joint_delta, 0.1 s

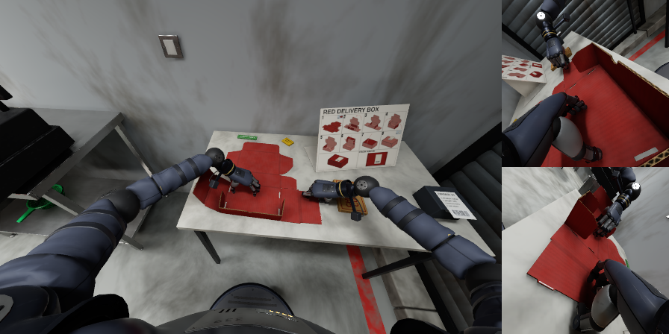R joints 29 51 -47 87 92 -48 -73, 517 -245 5, 23 5 -97, 20 98 10, 27, tips 17 17 108, 17 74 107, 6 44 74, -10 40 66, -21 39 60. L joints 51 27 -67 74 89 -61 -61, 529 58 17, 1 -1 -100, 5 100 -1, 81, tips 16 0 125, 22 -94 126, 4 -99 125, -12 -98 121, -27 -97 106. Torso joints 739. Base. Camera 123 2 648, 66 4 -75, 6 -100 0

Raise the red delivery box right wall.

R493498519504542498482484t502507496i500500500m500500500r499500500l500500500 L492492492475494504487503t500503500i500497500m500502501r500500500l500499499 T499 B500500500
